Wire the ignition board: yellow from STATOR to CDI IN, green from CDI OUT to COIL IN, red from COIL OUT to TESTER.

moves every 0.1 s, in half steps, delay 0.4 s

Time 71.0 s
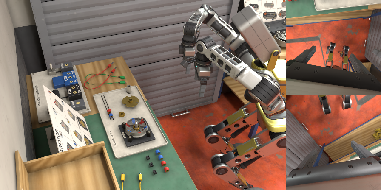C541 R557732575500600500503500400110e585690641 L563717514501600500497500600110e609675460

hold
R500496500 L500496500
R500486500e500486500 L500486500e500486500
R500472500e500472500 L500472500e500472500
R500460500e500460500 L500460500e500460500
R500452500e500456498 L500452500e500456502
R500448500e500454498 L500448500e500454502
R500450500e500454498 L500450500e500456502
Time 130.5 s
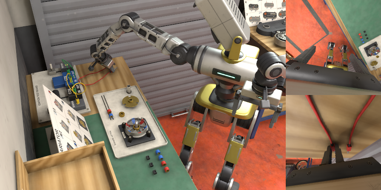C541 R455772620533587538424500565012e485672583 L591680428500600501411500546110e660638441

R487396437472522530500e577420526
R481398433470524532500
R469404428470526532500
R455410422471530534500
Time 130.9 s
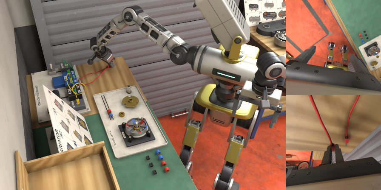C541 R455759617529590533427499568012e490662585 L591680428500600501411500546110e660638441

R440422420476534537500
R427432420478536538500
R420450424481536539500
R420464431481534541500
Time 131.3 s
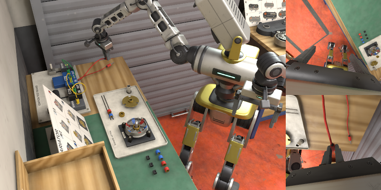C541 R450738603511599510439499579012e506647589 L591680428500600501411500546110e660638441

R423482440484530545500
R426498450486528548500
R433516458489526552500
R437526465493526550500
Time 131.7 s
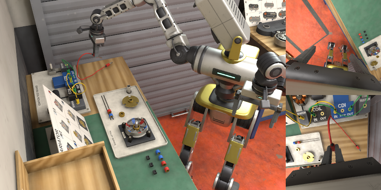C541 R436723587483598494462499592012e512641588 L591680428500600501411500546110e660638441

R447540470496528547500
R456550472497530543500e420496391
R466564477500532540500e408522386
R472576485504536539500e408552407
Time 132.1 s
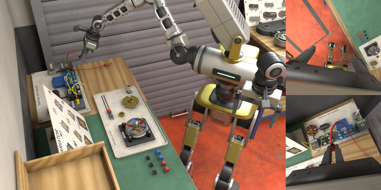C541 R420722575450586491483500598012e510639584 L591680428500600501411500546110e660638441

R483572493506534532500e424566438
R489554497505528524500
R493530498503516516500
R497512499
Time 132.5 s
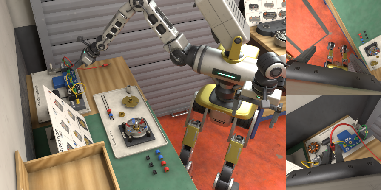C541 R410732569425566503504501600012e495639564 L591680428500600501411500546110e660638441

hold
hold
hold
R499508496
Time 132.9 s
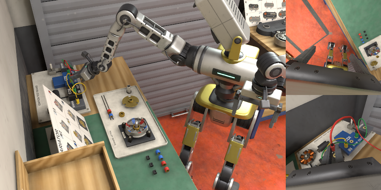C541 R407744568416550521524500597012e483651554 L591680428500600501411500546110e660638441

R498516494502502499500
R498520494
R498518494499500498500
R501518496
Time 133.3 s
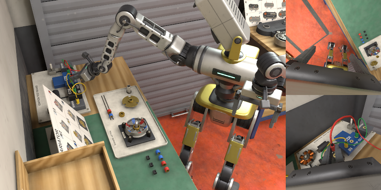C541 R407745567416550521524500597012e483651554 L591680428500600501411500546110e660638441

R501520497
R500520500
R500520500
R502516499
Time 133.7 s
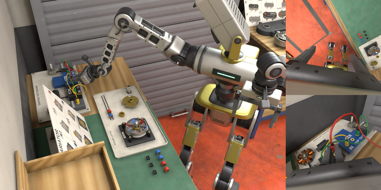C541 R407748566416550522525500597012e481654554 L591680428500600501411500546110e660638441

hold
hold
hold
R502510499
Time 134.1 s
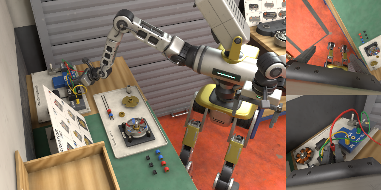C541 R407752566416550522525500597012e479657555 L591680428500600501411500546110e660638441

R501518497
R501524497
R502526499
R502526499
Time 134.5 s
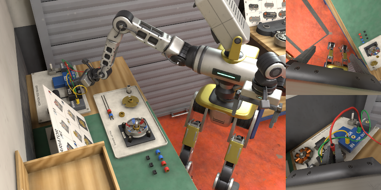C541 R407753566416550521525500597012e479658555 L591680428500600501411500546110e660638441

R502534499
R502538499
R502536499
hold
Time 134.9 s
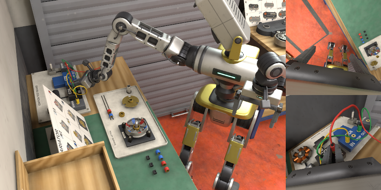C541 R407755566416549522525500597012e478660556 L591680428500600501411500546110e660638441

R501530497
hold
hold
R502522499
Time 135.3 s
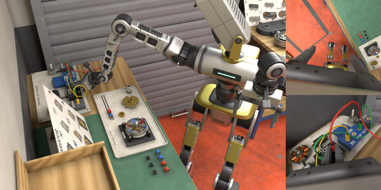C541 R407758566415548522525500597012e477663558 L591680428500600501411500546110e660638441

R502512499
R501504497
R501496497
R501494497
hold
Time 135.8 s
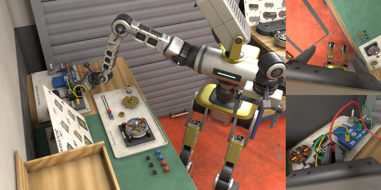C541 R407758566415548522525500597012e477663558 L591680428500600501411500546110e660638441

hold
hold
R503494497498500501518
hold
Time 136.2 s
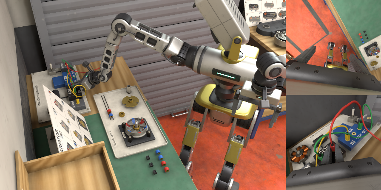C541 R407758566416550522525500597012e478662557 L590680428500600501411500546110e660638441

R504496499
hold
R502498499
R508494498
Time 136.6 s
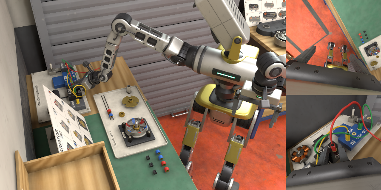C541 R407757566416550521525500597030e478662557 L591680428500600501411500546110e660638441

R527478494499500498500
R544460493498500494500
R539446505495498476500
R526440523489498457500
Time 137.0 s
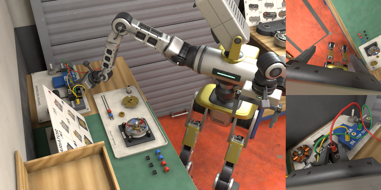C541 R408756566416550521525501597030e478661557 L591680428500600501411500546110e660638441

R514438538487500445500
R511442543487498443500
R515450550487494443500
R527458561487488443500
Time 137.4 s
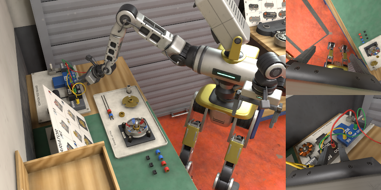C541 R415747566422560519524500597030e483650554 L591680428500600501411500546110e660638441

R541468573489480445500
R553478584492474446500
R557490591496472447500
R557500595499470448500
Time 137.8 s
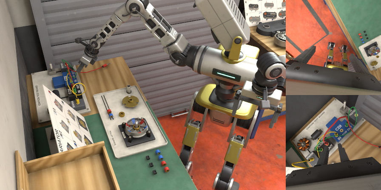C541 R418735576452587510521500598030e494638556 L591680428500600501411500546110e660638441

R554514599501470449500
R550530602504468451500
R540550596507464456500
R530566589509458462500
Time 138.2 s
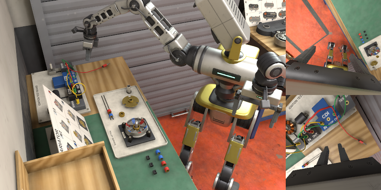C541 R429731594488599500503500600030e495641569 L591680428500600501411500546110e660638441

R519582580510452470500
R509590569508450479500
R503578551509458487500
R501554535506470494500
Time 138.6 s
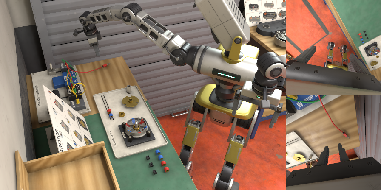C541 R438739615521598504478500597030e487659578 L591680428500600501411500546110e660638441

R498526521503484497500
R498508507502494499500
R498502501
hold
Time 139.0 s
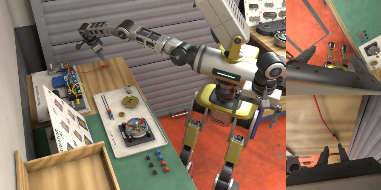C541 R440755628532593518448501585030e481682580 L591680428500600501411500546110e660638441

hold
hold
R502502499505490494500
R502506499510478491500
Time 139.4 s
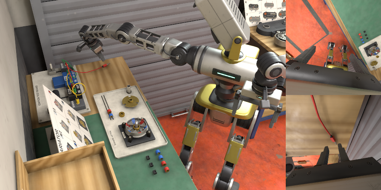C541 R440757630532593521444500583030e480686580 L591680428500600501411500546110e660638441

R501508497511472488500
R501512497509474489500
R505526503508482491500
R506542506505488496500
R509550508
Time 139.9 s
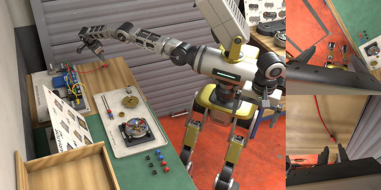C541 R440758630533591526438500578030e480684579 L591680428500600501411500546110e660638441

R509548510
R507536508500500500500
R504524505
R501512502
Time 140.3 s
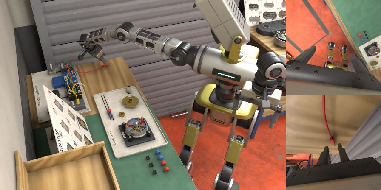C541 R441763630534587536427500568030e480685578 L591680428500600501411500546110e660638441

hold
hold
R502500499500500500470
hold
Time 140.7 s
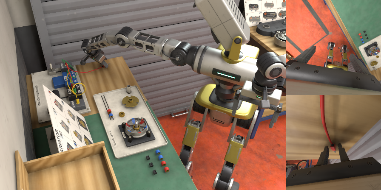C541 R443771632534587537426500568030e479691578 L591680428500600501411500546110e660638441

R500500500
hold
hold
hold
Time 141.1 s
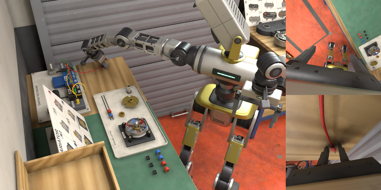C541 R443772632534587537426500568016e479691578 L591680428500600501411500546110e660638441

R500462500498502501500
R499426498493504504500
R496404493483512518500
R493406485470520530500
R490404486466524538500
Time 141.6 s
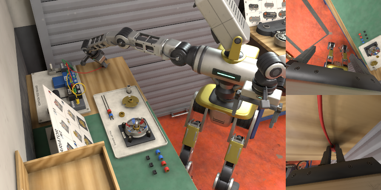C541 R443772632533587537426500568015e479691578 L591680428500600501411500546110e660638441

R487406485464524540500
R479412486467524542500
R467420487469524543500
R453430489472524544500
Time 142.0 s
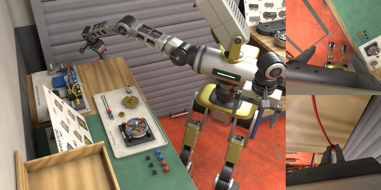C541 R442754630525594523432500573015e483673580 L591680428500600501411500546110e660638441

R440438489474524546500
R425448488477524547500
R412458485479524548500
R401474485480524550500
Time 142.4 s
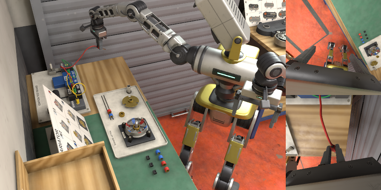C541 R437736627496600497446500584015e494659587 L591680428500600501411500546110e660638441

R395492486482524551500
R395524484486526550500
R401556485489526547500
R414582485493526544500
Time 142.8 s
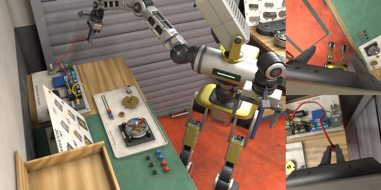C541 R422724624462591484462500592015e500658593 L591680428500600501411500546110e660638441

R427592489495524539500e482596516
R445580490498518528500e485592507
R462556491502514518500e489574504
R481530493e494540500
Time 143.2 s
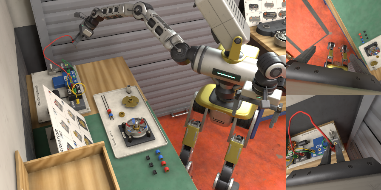C541 R400728621429569485479501598015e500668598 L591680428500600501411500546110e660638441

R495510497501502502500e496514499
Re502500499
hold
hold
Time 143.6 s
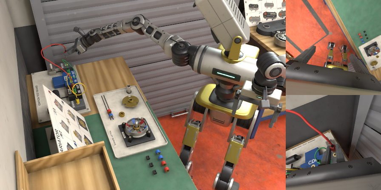C541 R388743620414551494493500600015e497686600 L591680428500600501411500546110e660638441

hold
R500502500
R499508498
R499516496499500498500
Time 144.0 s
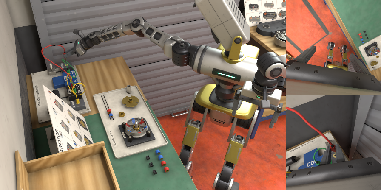C541 R387745619414550495494500600015e497688600 L591680428500600501411500546110e660638441

R500518494
R500518494501500496500
R499518496
R499520498
R500520500
